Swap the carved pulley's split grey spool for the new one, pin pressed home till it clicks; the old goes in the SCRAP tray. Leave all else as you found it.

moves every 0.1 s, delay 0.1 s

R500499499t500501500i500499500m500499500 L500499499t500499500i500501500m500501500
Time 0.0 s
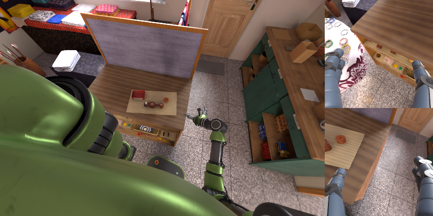C561 R563684344501559580595475517126t500425646i512574647m488574647e557655219 L369693339466564569594522525126t500575645i512426647m488426647e453655267

R501500498t500509500i500491500m500491500 L504499504500501500500t500491500i500509500m500509500
R502500498t500512500i500488500m500488500 L509499512500503500500t500488500i500512500m500512500
R505501497500499501500t500511500i500489500m500489500 L517499524501505500500t500489500i500511500m500511500
R506502497500499502500t500510499i500490499m500490499 L525499535501507499500t500489500i500511500m500511500
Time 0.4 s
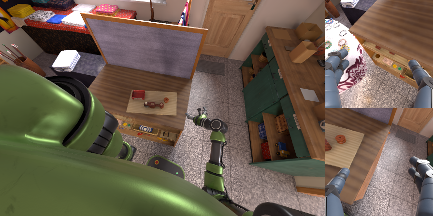C561 R563684344501560580595475517109t500436646i512562647m488562647e557655219 L372693343468564570595522523110t500564646i512437647m488437647e453655268

R508502497500499502500t500511500i500489500m500489500 L532500544502508499500t500489500i500511500m500511500
R509503496500499502500t500511500i500490500m500490500 L537500548502509499500t500489500i500511500m500511500
R509503496500498502500t500510501 L540500549502510499500t500489500i500511500m500511500
R509503496500498502500t500502500i500497500m500497500 L543499548501510499500t500489500i500511500m500511500
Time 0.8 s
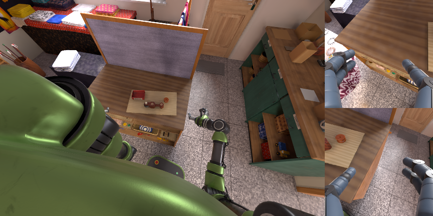C561 R565685343499560580596478518088t500447646i512552647m488552647e557655219 L382693357475564573597521515088t500553646i512448647m488448647e453655268

R509503496500498502500t500508500i500494500m500494500 L546499545501510499500t500489500i500511500m500511500
R509503496500499502500t500518498i500485499m500485499 L549500542501510499500t500489500i500512500m500512500
R509503495500499502500t500505500i500496500m500496500 L551500540502510498500t500489500i500512500m500512500
R509502495500499502500t500494500i500504500m500504500 L553499538502510498500i500507500m500507500
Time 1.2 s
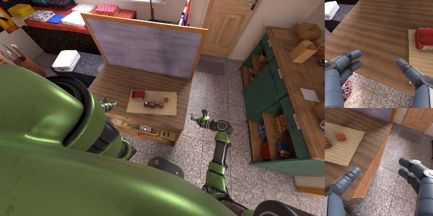C561 R568687342496560580596480520066t500459646i512543647m488543647e558655220 L398693373484563576598520504063t500541646i512461647m488461647e452655270

R509502496500499503500t500488500 L555499535502510498500t500490498i500507499m500507499
R509502496500498503500 L556499532501510498500t500496500i500504500m500504500
R509503496 L558499529501510498500t500491498i500507499m500507499
R509503496500498502500 L559499527501510498500t500482495i500515497m500515497
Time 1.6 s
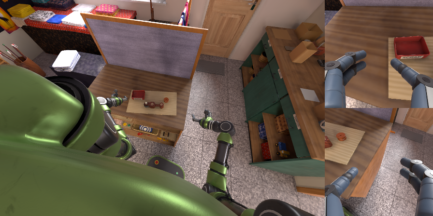C561 R572688341492560580596483522083t500449645i512549647m488549647e558655221 L420693387496563578598518491045t500531645i512469647m488469647e452655273

R509503496 L560499524501510498500t500495499i500504499m500504499
R509503496500499502500 L561499521501510498500t500505502i500497501m500497501
R509503496500499502500 L562499518501509498500t500511503
R509503496500498502500 L564500515501509498500
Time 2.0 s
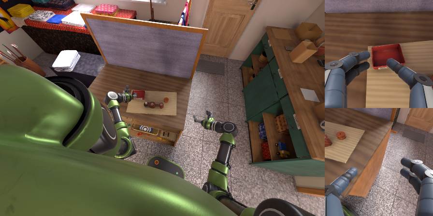C561 R574689340490559580596485524083t500449645i512550647m488550647e559655222 L439693395505562578597516481036t500526645i512473646m488473646e453654275

R509503496500498502500 L564500512501509497500
R508503495500498502500 L565499509501510497500
R509502496500499502500 L565499506500510497500
R509502496500499502500 L565498504500510498500
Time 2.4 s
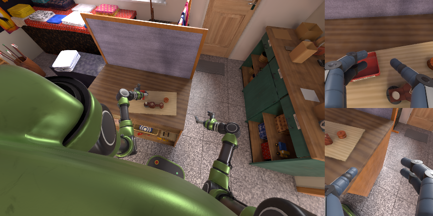C561 R577690338486559579596488526083t500449645i512550647m488550647e560655223 L464694400516561577594514470044t500531645i512470647m488470647e455654277

R509503496500499502500 L565499501500509498500
R509503496500499502500 L565499498500509497500
R508503496500498503500 L565500494500509497500
R508503496 L565499492500509497500
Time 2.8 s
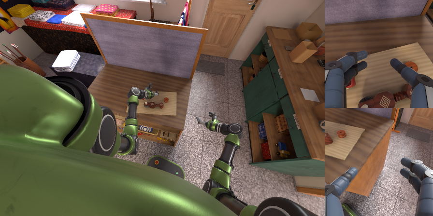C561 R580692337483559579596491527083t500449645i512550647m488550647e561655225 L487694400526561575591511460044t500531645i512470647m488470647e457654279

R508503496500498502500 L564499489500509497500
R509503496499499502500 L564499486499509497500
R509503496499499502500 L563499483499509497500
R509503496500499502500 L563499481499509498500
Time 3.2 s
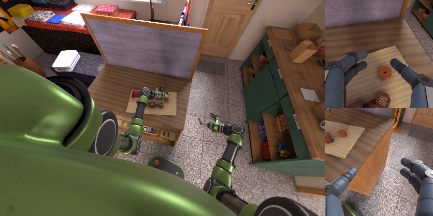C561 R583693336480559578596493529083t500449645i512550647m488550647e562655226 L510694396535561571587508451044t500531645i512470647m488470647e460654280

R508503496500498502500 L561499479499509498500
R508503496500498502500 L560499476499509497500
R508502496500498502500 L559499473499509497500
R508502496500499502500 L558499470499509497500
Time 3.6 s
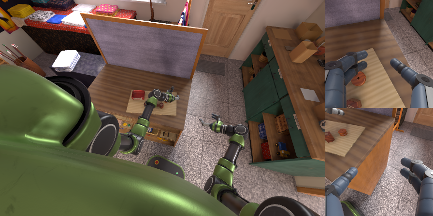C561 R586694335477558578595496531083t500449645i512550647m488550647e564654228 L532694388544561566581505442044t500531645i512470647m488470647e462654280

R508502496500499502500 L557499468499509498500
R508503496500499502500 L556499466499509498500
R508503497500498502500 L552499466499508498500
R507502497 L546499467498507497500
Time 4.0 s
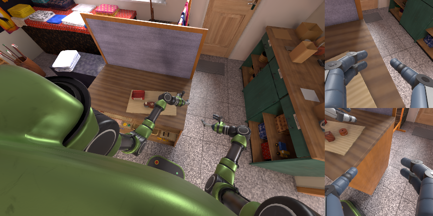C561 R589695334475558578595498532083t500449645i512550647m488550647e565654229 L549694378550560562576503435044t500531645i512470647m488470647e465654280

R506502497499499502500 L537499472498506498500
R504501498 L529499478499505498500
R502501498 L518499486
R500500499 L509499492500502499500
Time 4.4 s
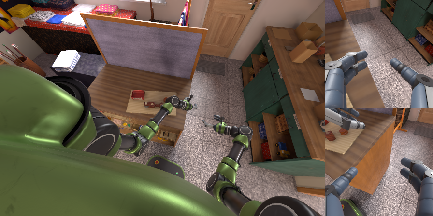C561 R591696334473558577594500533083t500449645i512550647m488550647e567654231 L563694369556560557571501430044t500531645i512470647m488470647e467653280

hold
hold
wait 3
R499498499 L498499499
hold
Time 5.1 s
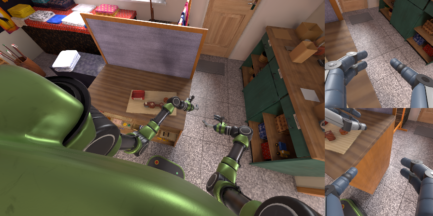C561 R591696334473558577594500533083t500449645i512550647m488550647e567654231 L564694368557560556571500429044t500531645i512470647m488470647e468653280

hold
hold
hold
B500500503
B500501511
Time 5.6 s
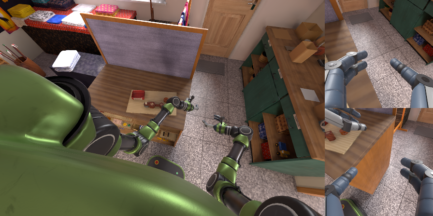C561 R591696334473558577594500533083t500449645i512550647m488550647e567654231 L564694368557560556571500429044t500531645i512470647m488470647e467653280

L499499499 B501502522
R498499499 B502502534
B502503545
B502504554
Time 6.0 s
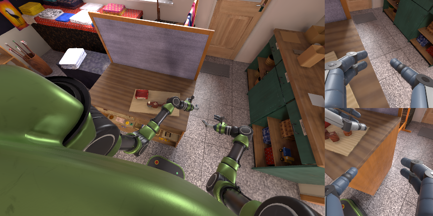C561 R591696334472558577594500533083t500449645i512550647m488550647e567654232 L564693368556560557571500429044t500531645i512470647m488470647e467653281

B502505562
B503505569
B503505574
B503505578
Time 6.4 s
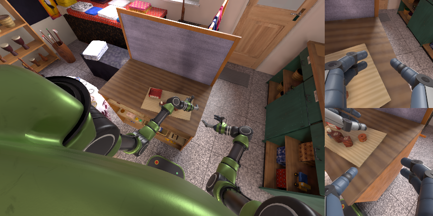C561 R591696334473558577594500533083t500449645i512550647m488550647e567654231 L564694368557560556571500429044t500531645i512470647m488470647e467653280

B503506580
B503506581
B503506579
B503505576
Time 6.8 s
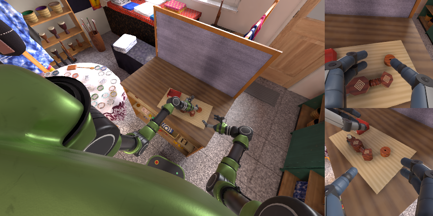C561 R591696333473558577594500533083t500449645i512550647m488550647e566654233 L564694368557560556571500429044t500531645i512470647m488470647e466653279

B503505572
B503505566
B502504558
B502503549
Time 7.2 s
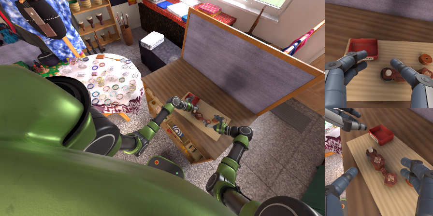C561 R591696333473558577594500533083t500449645i512550647m488550647e567654231 L564693368557560556570500429044t500531645i512470647m488470647e468653280

B502503539
B501502528
B500501517
hold
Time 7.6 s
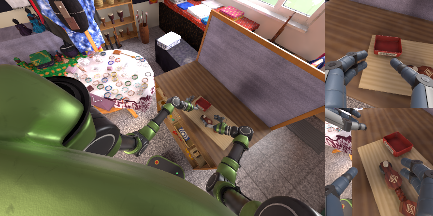C561 R591696333473558577594500533083t500449645i512550647m488550647e567654231 L564694368557560556570500429044t500531645i512470647m488470647e468653279

hold
hold
hold
hold
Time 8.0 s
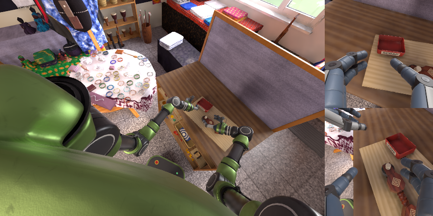C561 R591696334473558577594500533083t500449645i512550647m488550647e567654231 L564693368557560556571500429044t500531645i512470647m488470647e467653280

hold
R499500499 L499500499
R499506499e501507501 L499506499e501507501
R499515499e501515501 L499515499e501515501
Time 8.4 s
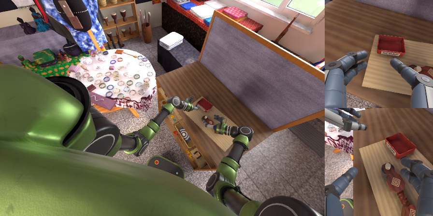C561 R591696333473558577594500533083t500449645i512550647m488550647e567654231 L564694368557560557571500429044t500531645i512470647m488470647e468654280

R499523499e501523501 L499523499e501523501
R500524500e501525501 L499524500e501525501
R500520500e501523501 L500520500e501523501
R499511499 L499512499
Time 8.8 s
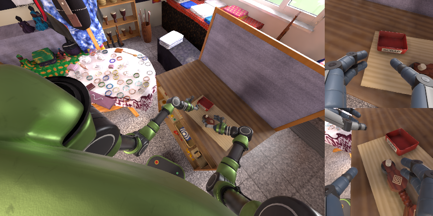C561 R591696334473558577594500533083t500449645i512550647m488550647e567654231 L564694368557560556571500429044t500531645i512470647m488470647e468653280

R499504499 L499504499
hold
hold
hold
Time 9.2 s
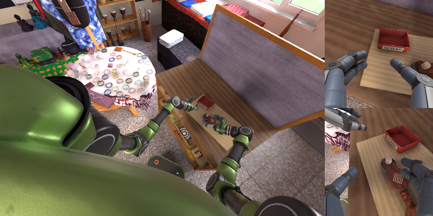C561 R591696334473558577594500533083t500449645i512550647m488550647e567654231 L564693368557560557571500429044t500531645i512470647m488470647e468653280

hold
R500507498 L503499498498498501500
R500514496 L506499495495496503500
R500518494 L510498493491493505500
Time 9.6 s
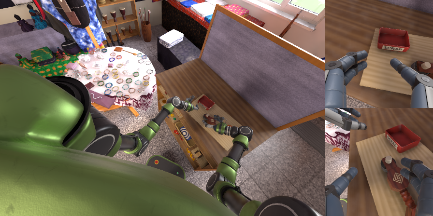C561 R591698333472558577594500533083t500449645i512550647m488550647e567654231 L565694367555562556572499430044t500531645i512470647m488470647e468653280

R500517494501501500500 L513499491488491506500
R499514496 L516499490486489507500
R498512497 L518499489485488508500
R497510498 L518499489484487509500
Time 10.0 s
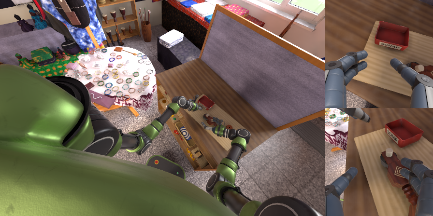C561 R591703332473557578595500533083t500449645i512550647m488550647e567654231 L570694364543575551580495440044t500531645i512470647m488470647e473652283

R496509498 L518498489484487509500
R496509498499500500500 L518498489484487509500
R496510498 L518499490484487509500
R497510498 L519500490484487508500
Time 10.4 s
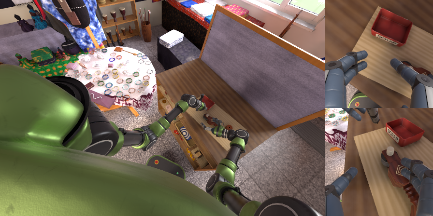C561 R591704332474556579594497533084t500449645i512550647m488551646e567654231 L576694361526587541589495455044t500531645i512470647m488470647e482649289

L519500491484487508500
Rm500498501 L519500491484488508500
Rm500497501 L519499491484488509500
L519500490483488509500
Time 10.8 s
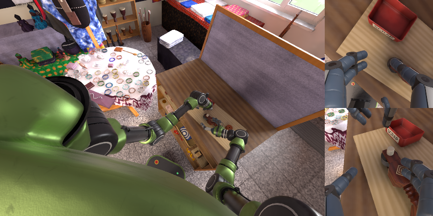C561 R591705332475556579594496533084t500449645i512550647m488551646e567654230 L582694358514595528595496468044t500531645i512470647m488470647e489645293

L519500490484487509500
Rm500497502 L519501489485488508500
L518503488487489507500
L517508487489491506500
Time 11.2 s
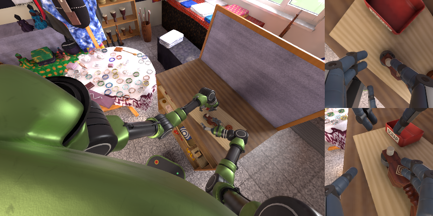C561 R591705332475556579594496533084t500449645i512550647m488551646e566654230 L589695353499600509599502484044t500531645i512470647m488470647e502636300

Rm500496502 L516512487492493504500
L513512488495496502500
L509510491
hold
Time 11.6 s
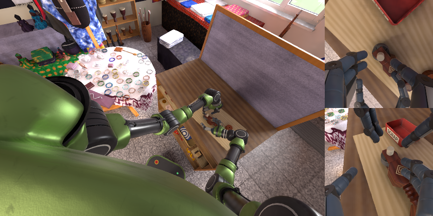C561 R591705332475556579594496533084t500449645i512550647m488551646e566654230 L593699349495600501599505490044t500531645i512470647m488470647e507632302

L502503498
hold
hold
Rm500495502
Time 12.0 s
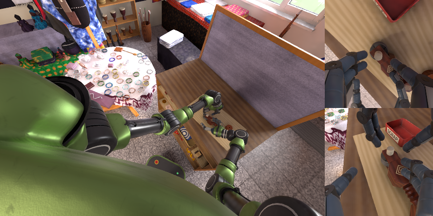C561 R591705332475556579594496533084t500449645i512550647m488551647e566654230 L594700349495600501599505490044t500531645i512470647m488470647e509632302

hold
Rm500495501
Rm500495501
L500500501
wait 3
Rm500495501 L499507500t500496500i500505500m500505500
L498513500499501501500t500495500
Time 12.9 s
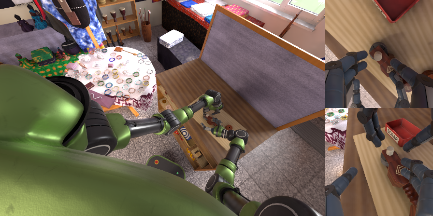C561 R591705332475556579594496533084t500449645i512550647m488550647e566654230 L594700349495600501599505490044t500531645i512470647m488470647e509631302

L498515500i500505500m500505500
L499511500t500496500i500505500m500505500
L499507500t500496500i500505500m500505500
Lt500496500i500505500m500505500
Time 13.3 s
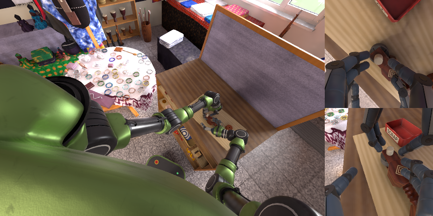C561 R591705332475556579594496533084t500449645i512550647m488550647e566654230 L594705349494600500599506489032t500525645i512476647m488476647e510630303

Lt500496500i500505500m500505500
Rm500494501 Lt500496500i500505500m500505500
L500500500t500496500i500505500m500505500
Lt500496500i500505500m500505500
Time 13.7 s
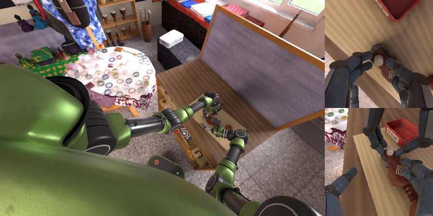C561 R591705332475556579594496533084t500449645i512550647m488550646e566654230 L593705349494600500599506489022t500521645i512482647m488482647e510630303

Lt500496500i500505500m500505500
Lt500496500i500505500m500505500
Lt500496500i500506500m500505500
Lt500496500i500506500m500506500
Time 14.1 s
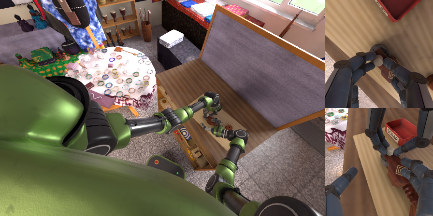C561 R591705332475556579594496533084t500449645i512550647m488550646e566654230 L594705349494600500599506489012t500516645i512487647m488487647e510630303

Lt500501500i500501499m500501499
Lt500489495i500509496m500509496
Lt500478488i500518491m500518491
Lt500470482i500524487m500524487
Lm500522488
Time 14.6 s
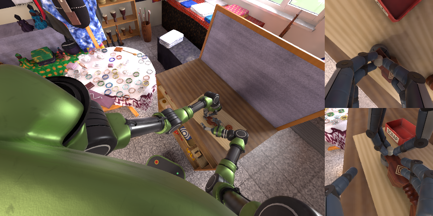C561 R591705332475556579594496533084t500449645i512550647m488550646e566654230 L593705349494600500599506489006t500513644i512490646m488491646e510630303

Lt500473485
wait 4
L500497500
hold
Rm500494502
hold
hold
L500496500
L500493500
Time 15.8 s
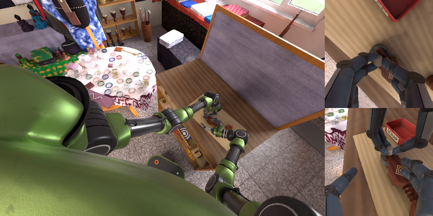C561 R591705332475556579594496533084t500449645i512550647m488550647e566654230 L593705348494600500599506489005t500512643i512490646m488491646e510630302

L500491500
L500488500
L499486500
L500481500
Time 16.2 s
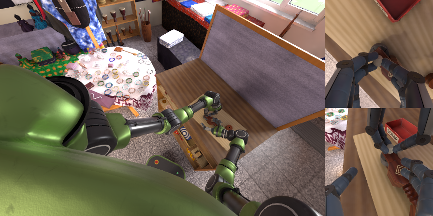C561 R591705332475556579594496533084t500449645i512550647m488550647e566654230 L593703348494600500599506489005t500512643i512491646m488491646e509630302

L500480500
L500479500
Rm500493501 L499482500500500500500
L497482501501501500500
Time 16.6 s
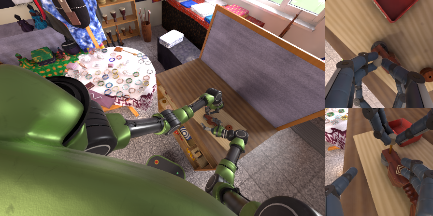C561 R591705332475556579594496533084t500449645i512550647m488551647e566654230 L594695349495600500599505489004t500512643i512490646m488491646e509631302

L488480507503504498500
R497508499 L479479514506508495500
R499503500 L471487519509512492500
R501498502m500494501 L467495520511515491500
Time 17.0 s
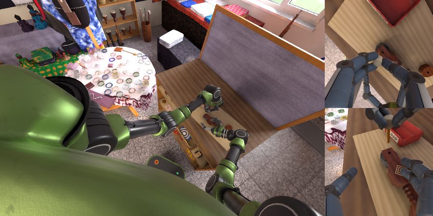C561 R591704332475556579594496533083t500449645i512550647m488550647e566654230 L588689353500600507598501482004t500512643i512490646m488491646e502636300

R502492508496498503500 L466500519512517490500
R502489515496496502500m500495500 L467501518512518490500
R504489525495492500500m500499500 L468501517512517489500
R504494531495489499500m500504499 L469502517512517489500
